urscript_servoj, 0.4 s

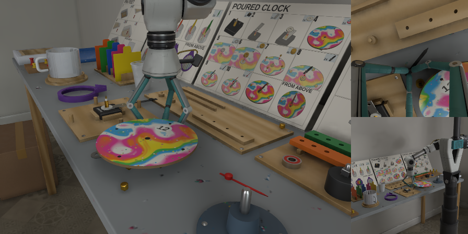R joints 81 20 -110 81 -96 66 23, 506 -6 -19, 1 0 -100, -76 -65 0, 10, tips 0 -9 166, 11 6 168, -11 5 168. Torso joints 424. Camera 179 -519 284, 53 75 -39, 82 -58 0
servoj([1.4197, 0.3545, -1.9211, 1.4160, -1.6808, 1.1493, 0.4050])
rq_move(240)
set_thumb([0.000, -0.009, 0.166])
set_index([0.011, 0.006, 0.168])
set_middle([-0.011, 0.005, 0.168])
set_torso([0.424])

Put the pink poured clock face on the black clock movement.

rq_move(229)
set_thumb([0.000, -0.015, 0.167])
set_index([0.014, 0.008, 0.168])
set_middle([-0.013, 0.008, 0.168])
